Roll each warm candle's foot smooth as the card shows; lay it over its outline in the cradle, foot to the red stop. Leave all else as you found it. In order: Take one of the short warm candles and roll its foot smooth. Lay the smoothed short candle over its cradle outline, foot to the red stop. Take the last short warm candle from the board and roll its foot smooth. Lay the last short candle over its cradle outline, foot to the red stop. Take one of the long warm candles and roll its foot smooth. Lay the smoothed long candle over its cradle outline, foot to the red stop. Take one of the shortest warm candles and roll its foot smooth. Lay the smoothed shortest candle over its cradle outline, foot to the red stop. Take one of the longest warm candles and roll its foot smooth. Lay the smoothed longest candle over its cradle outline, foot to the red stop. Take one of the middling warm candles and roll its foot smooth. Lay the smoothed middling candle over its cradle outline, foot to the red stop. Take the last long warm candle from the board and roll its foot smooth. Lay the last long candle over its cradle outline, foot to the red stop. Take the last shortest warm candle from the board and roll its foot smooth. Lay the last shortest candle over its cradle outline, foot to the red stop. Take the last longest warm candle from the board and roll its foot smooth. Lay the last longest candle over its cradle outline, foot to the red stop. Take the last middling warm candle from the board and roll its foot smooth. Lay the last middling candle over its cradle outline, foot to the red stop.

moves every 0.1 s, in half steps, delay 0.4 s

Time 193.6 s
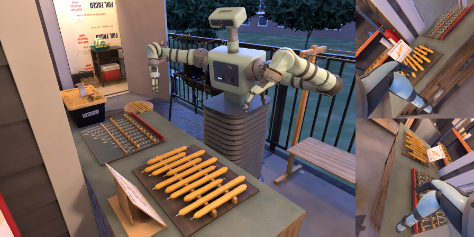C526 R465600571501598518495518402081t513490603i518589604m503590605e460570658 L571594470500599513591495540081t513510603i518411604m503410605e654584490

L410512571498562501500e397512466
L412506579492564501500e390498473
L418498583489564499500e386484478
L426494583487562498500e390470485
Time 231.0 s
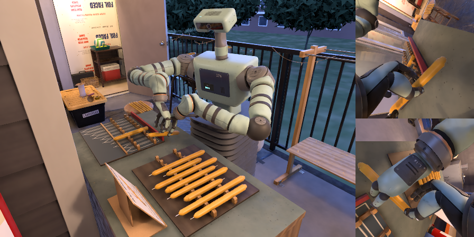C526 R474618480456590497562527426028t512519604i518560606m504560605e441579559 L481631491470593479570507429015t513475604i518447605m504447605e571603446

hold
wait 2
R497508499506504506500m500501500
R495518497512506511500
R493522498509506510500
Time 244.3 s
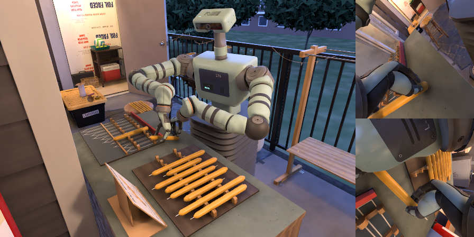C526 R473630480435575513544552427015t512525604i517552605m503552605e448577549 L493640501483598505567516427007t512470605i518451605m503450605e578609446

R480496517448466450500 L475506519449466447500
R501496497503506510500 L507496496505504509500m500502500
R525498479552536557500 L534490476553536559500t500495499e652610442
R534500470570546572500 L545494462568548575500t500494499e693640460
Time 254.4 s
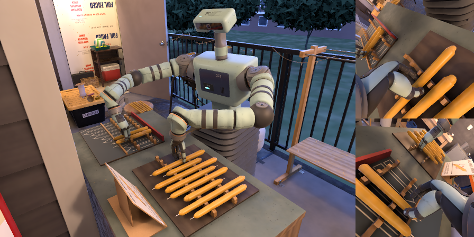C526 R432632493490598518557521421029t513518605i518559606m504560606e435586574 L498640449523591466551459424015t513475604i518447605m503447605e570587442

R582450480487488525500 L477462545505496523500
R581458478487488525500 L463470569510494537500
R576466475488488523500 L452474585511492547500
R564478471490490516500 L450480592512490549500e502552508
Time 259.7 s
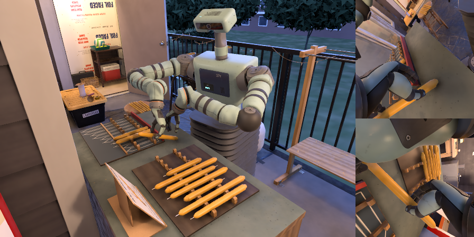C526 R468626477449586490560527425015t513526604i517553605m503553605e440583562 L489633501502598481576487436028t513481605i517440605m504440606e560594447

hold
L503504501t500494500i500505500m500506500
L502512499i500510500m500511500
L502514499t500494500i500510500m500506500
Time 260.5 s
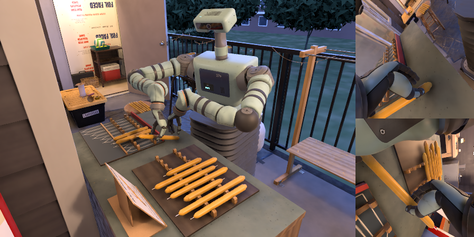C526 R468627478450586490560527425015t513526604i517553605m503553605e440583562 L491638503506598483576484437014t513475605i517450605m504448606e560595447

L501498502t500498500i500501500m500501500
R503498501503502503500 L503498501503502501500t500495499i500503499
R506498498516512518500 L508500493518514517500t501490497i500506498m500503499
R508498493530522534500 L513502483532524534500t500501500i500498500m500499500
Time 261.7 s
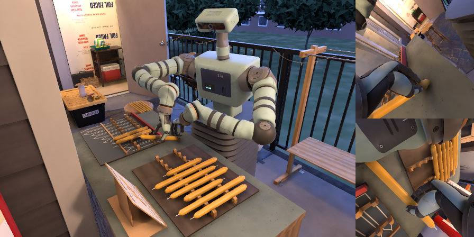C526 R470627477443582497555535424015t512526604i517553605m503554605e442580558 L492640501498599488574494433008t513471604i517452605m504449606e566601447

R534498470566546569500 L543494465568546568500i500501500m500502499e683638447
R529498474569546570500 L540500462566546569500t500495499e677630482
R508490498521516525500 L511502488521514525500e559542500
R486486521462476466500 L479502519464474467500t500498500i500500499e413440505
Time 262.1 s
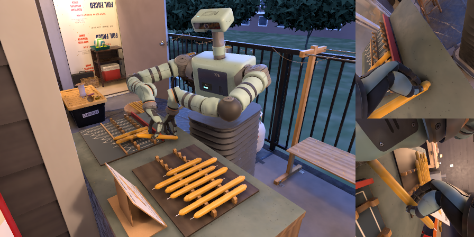C526 R466627479456588481565517426015t512526604i517553605m503553605e438586566 L488640504513596476577475441004t513469604i517455604m504450605e556594449

R469494535434456433500 L460506538437456434500t500499500i500500499m500504499
R468498531430452428500 L459508534430452428500t499499499i500499500
R488496508470480472500 L488502508470480472500t499497499i500498501m500501500
R515496487528520533500 L522494482530522534500t499497499i500497501m500499500
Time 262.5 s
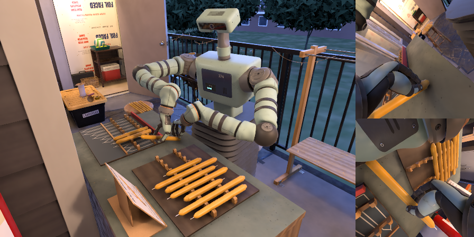C526 R470626476441581500553538424015t512526604i517553605m503554605e443579557 L493640500495599490573497431004t514469604i518455604m504449605e567602447

R535498472563542566500 L543492465565544565500t499498500
R533498471570548572500 L544498461572548571500
R510492492533524536500 L515500482533522536500m500501500
R489488518474484477500t501519494 L483500514474482479500
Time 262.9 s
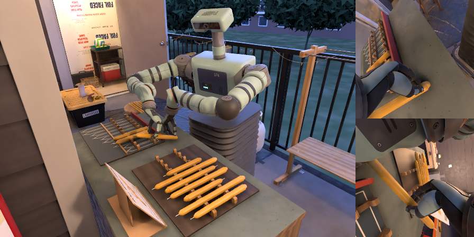C526 R467628478452587486562523425015t512526604i517553605m503553605e438586567 L489640503508598480576481438007t513471604i518452605m504451605e554593450

R471494535438458438500 L462502538440460439500e340400525
R469498533428450427500 L458506539430450426500m500503499
R485496513458472461500 L482502514458470461500t498497499
R510494491518514522500 L515494487518512524500
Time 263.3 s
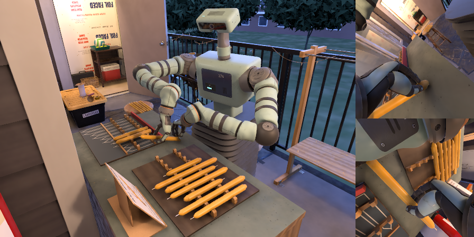C526 R470626477444583495556533424015t512526604i517553605m503553605e444577555 L492640501499599487574491433009t513472605i518452605m504449606e569603446

R531498473560540561500 L540492468562542562500t498495498
R536500469572548571500 L546496460572550571500m500500501
R515496489544530545500 L522500478543528547500m500501500
R490490514486492488500 L488500508486490490500
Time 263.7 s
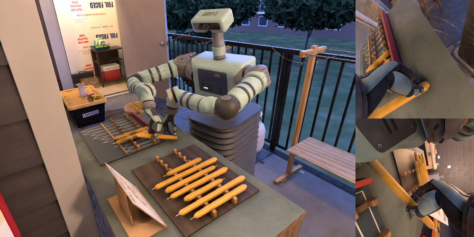C526 R466627480461589475568510427015t512526604i517553605m503553605e437587569 L488641504518594471578468446008t513472605i518452605m504451605e552591450

R474492531444462445500 L465502534446464444500t500498500m500504499
R467496536428452429500 L456506539430450428500t500499500
R481498519448466450500 L475504521448464450500
R506496494505504509500 L510496492507504508500t500494499e528524489
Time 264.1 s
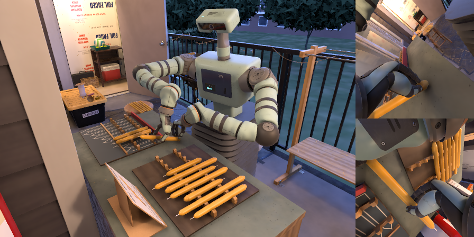C526 R470627476442582498554537424015t511526604i517553605m503553605e445576553 L492640500497599489573495432007t512470604i518452605m504449606e571604446

R528498476554536556500 L535492472556538555500m500500499
R536500467570548572500 L546496460572548573500t500495499
R520496483553538554500 L529500472552536557500m500501499
R496490508498500501500 L494500502496498501500
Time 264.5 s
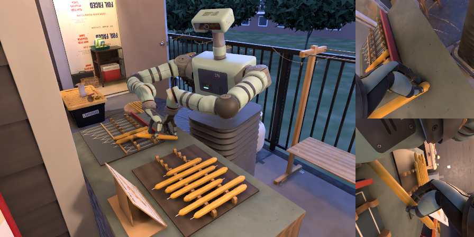C526 R466627479457588480566515427015t512526604i517553605m503553605e437588571 L488640504515596475577473442007t512471605i518451605m504451606e550589451

R478492528450466451500 L470502531452466450500m500504499
R467496536431452430500 L458504539433452429500t500499500m500505499
R476496523439460442500t503520493 L468506525441458441500m500504499
R500496500492498496500 L501498497495496497500
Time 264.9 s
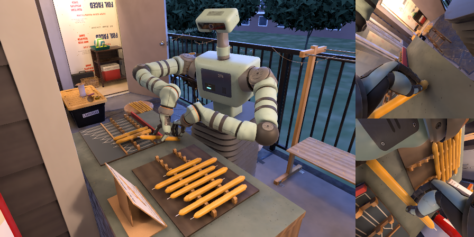C526 R471627475436576508546547425015t511526604i517553605m503553605e446575552 L494640499488599497569507428006t513468604i518451605m504448606e572605446

R523498480547532548500 L532492477550534549500m500499500e635600442
R536500467569546570500 L546496462571548570500e690640451
R526498477561542564500 L533500466561540564500t499496499
R501490504509508514500 L503500497509506514500
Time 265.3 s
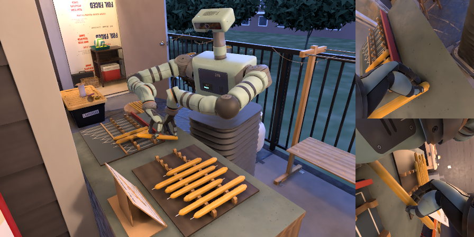C526 R466628480460589477567512427015t512525605i517553605m503553605e436589572 L488640504517594472577470444007t513471605i518451605m504452605e549587452

R483490525457472457500 L474502525457470459500m500503499
R467494536433454429500 L458504539436454432500t499500499m500505499
R471498528432454434500 L464506531436454432500t499499499m500504499
R495498504481488485500 L495500504482486485500m500502500
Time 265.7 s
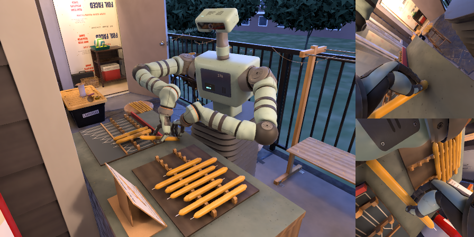C526 R471627476438578504549543424015t512526604i517553605m503553605e447574550 L493640499491599494571502429006t513468604i518451605m503448606e574605446

R520496483539528542500 L527492481541526543500t499495499m500500501
R536498469566544567500 L545494464568546566500t499495499m500499500
R529498474566546569500 L539500464566546569500e675630481
R506494498524518528500 L509502489526516527500
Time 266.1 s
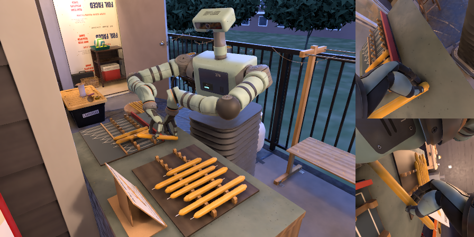C526 R465627480467589468572501430015t513525605i517553605m503553605e436590573 L487641504525590466578460452008t513472605i518451605m504452605e547586453

R485490519467480471500 L480500517470478472500
R471494533437458434500 L462502538439456436500m500504499
R470496531428450427500 L461506536430448428500t499499500m500504499
R489496512464476467500 L487500513466476467500
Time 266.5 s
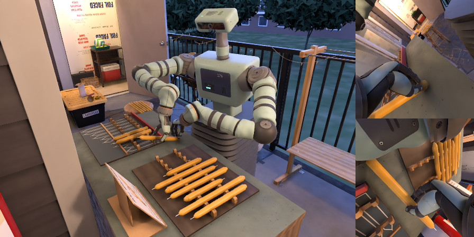C526 R471627475432573513542552426015t512526604i517553605m503553605e448573549 L494640499484599502567512426006t513468604i518451605m503448606e575606446

R513500489523518526500 L520490489527518525500t499495499m500501500
R530500476543528543500 L536484480546530544500m500499500
R524494482525516526500 L527484487525516526500
R503496503 L505488509t500499500
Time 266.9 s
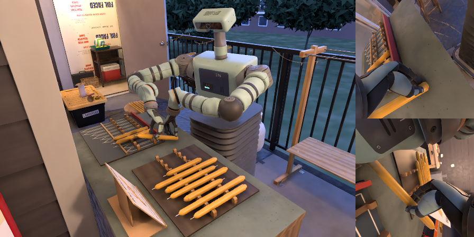C526 R466628480466589471571504429015t512525605i517553605m503553605e436590575 L487641505524592468577462449007t512471605i518451605m503452605e546585454

Lt501501500
Lt501502500
L501498504
hold
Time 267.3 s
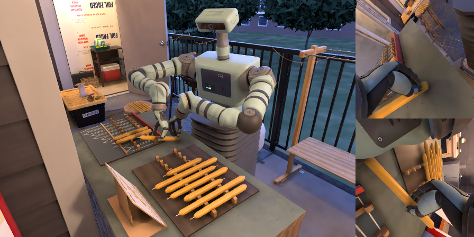C526 R469628477449585490560527425015t512526605i517553605m503553605e440581562 L492639502505598482576484436005t512468604i518451605m503451605e560595447

hold
hold
R504496501 L503496501
R504496501 L502496499
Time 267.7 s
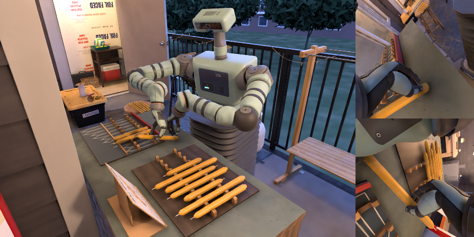C526 R468628478449585490560527425015t512525605i517553605m503553605e440581562 L491639503506598482575484436006t513470604i518451605m503451605e560595447

hold
Rt501520492i500486495m500495498
hold
hold
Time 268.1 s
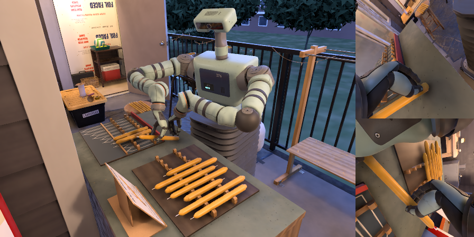C526 R469627477449585490560527425015t512525605i517553605m503553605e440581561 L491639503506598482575484436006t513470604i518451605m503451605e561595447

R505498496516512518500 L510502492518512517500
R508498491534524533500 L515506482534524535500
R515498487537526536500 L517510475536524539500e599580500
R514498491528518529500 L510512480526518529500
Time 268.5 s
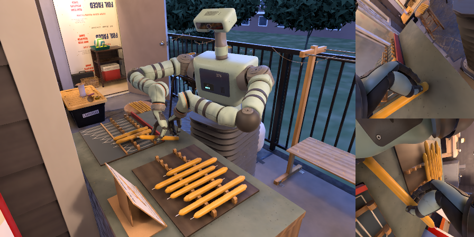C526 R469627477449585490560527425015t512526604i518553605m503554605e440581561 L491639503505598482575484436006t513470604i518451605m503451605e561595447

R499492504489492491500 L494506500489492491500
R483486520447466452500 L477500520449464452500m500503500
R473492532430454432500 L464504533430452432500
R473498528432454434500 L467506528434454433500m500504500
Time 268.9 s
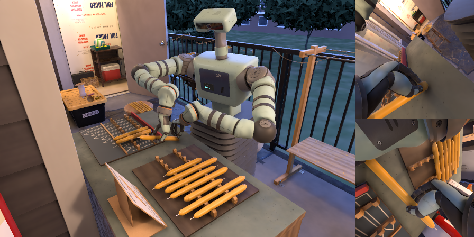C526 R470628476431570519538557427015t512526604i518553605m503554605e451572545 L493640499480598507563518425007t513470604i518451605m503449605e579609446

R492498507480488483500 L493500504482488483500t500497500
R515496487539528542500 L524492482539528542500t499495500m500501500e612584451
R534496470566544567500 L543492465566544567500t499495499
R533498471566544569500 L540500462568546568500t499495499m500501499
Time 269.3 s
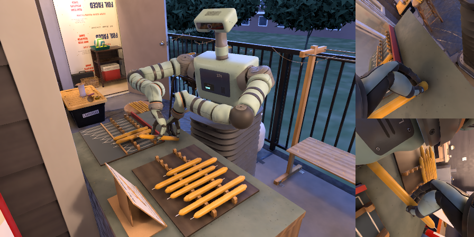C526 R468627478470589467572499431015t512526604i517553605m503554605e436590574 L489641503528590466577458453010t513474605i518451605m503451606e546586454

R509494495526518527500 L512502486526518529500t499496499
R485488519470482472500 L482500516470478474500
R469492535438458438500 L462504538440458439500t499497499m500505498
R469498533428450429500 L459508536430452428500
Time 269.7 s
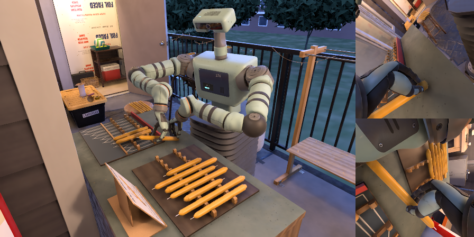C526 R471628475433573513543552426015t512526604i518553605m503554605e449573547 L494641499485599502566512426008t513471605i518451605m503449606e576606445

R485496513459474463500 L483504512460472460500
R510496491518514522500 L517494486518512522500m500501500
R531498473559538559500 L539492471560540561500t500493499e663618439
R534500470569546570500t503519493i500486495 L544498461571548570500t500493498e688636464
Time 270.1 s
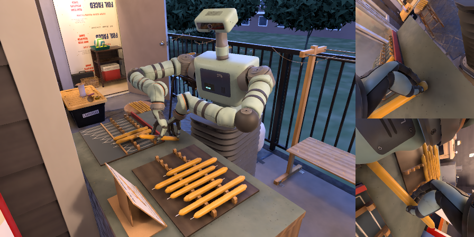C526 R468627479466589471571504430015t511526604i517553605m503554605e436588572 L489641503524592468577462449010t513474605i518451605m503451605e548587452

R517496488547532548500 L523500474546532550500e624588493
R494490513492496494500 L491502505492494496500
R478492528448466450500 L470502531450466449500m501505498
R469496535431454430500 L459506536432452432500t499498500m501506498
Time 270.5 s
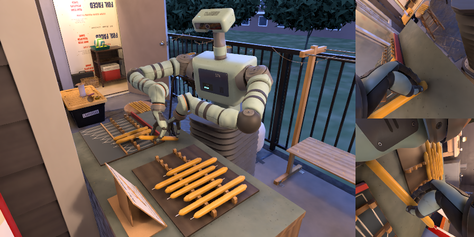C526 R471628475433574512543551426015t512526604i518553605m503554605e446575550 L494641499485599502567511427007t513469604i518451605m503448606e573604445

R476498523441460441500 L471508522441458441500
R500498500492496496500 L503500497494496496500
R523498480547532548500 L529492478548532550500m500499500
R536498469568546568500 L543496463569546570500t499493498m499498501e688634450
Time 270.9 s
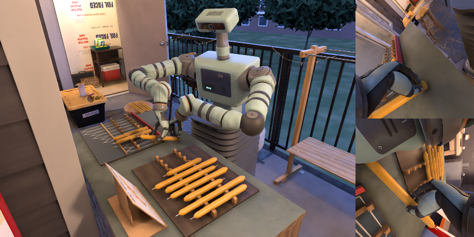C526 R468627478460588477567512427015t512526604i518553605m503554605e437586569 L490641502517595473577470444008t513472605i518451605m504451605e552590450

R527496479563542564500 L535502466563542564500t499494498e666620486
R503492503514512518500 L506502492516510518500
R484490522461476464500 L477502520464474466500
R469494535437456434500 L459504536437456434500t499499499m500505498
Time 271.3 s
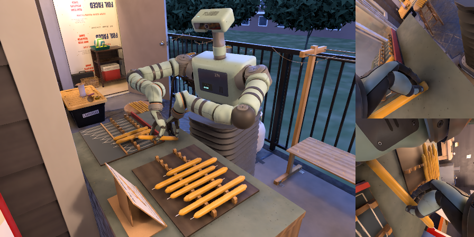C526 R470628476441581501552539424015t512526604i519553605m503554605e444577554 L492641501495599491572498431006t513469605i518451605m504449606e569601445

R470498531430452428500 L462508531429452430500m500505498
R490500509470480472500 L490500509470480472500
R515500489529520531500 L522490489531520530500m500501500
R529498478543528543500 L536484480545530542500m501500501
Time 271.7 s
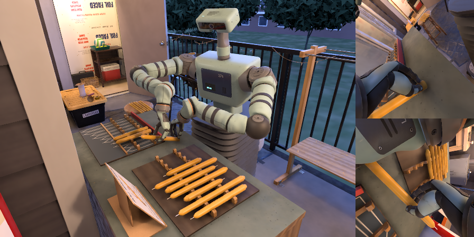C526 R468627478461589476568511428015t512526604i519553605m503553605e438583565 L490641503519594472577468445009t513472605i518451605m503451605e557593448

R520494485522514522500 L525484488522514522500
R501496504 L503490510506504504500t501500500
Lt501503501
Lm500499499
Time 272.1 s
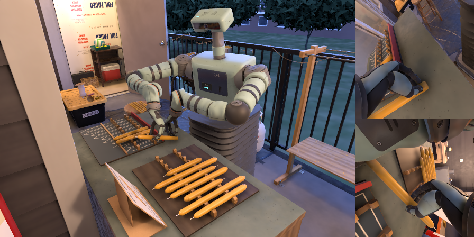C526 R469628477451586487562524425015t513526604i519553605m503553605e440582562 L491640502508598480576481438004t512468603i518451605m503451605e560593447

hold
Lm500499500
hold
R503496501 L504494499t500506500i500495500m500495500
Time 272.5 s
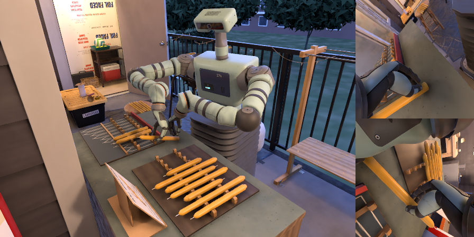C526 R468628478450586489560526425015t513526604i519553605m503553605e440581561 L491639503506598482575484436005t513469604i518451605m504451605e560594447

R499494504 L509488495t500511500i500489500m500490500
R499494504501500497500 L518480486
R497494505504502492500 L531472473
R493494504506504486500 L536468463500502500500
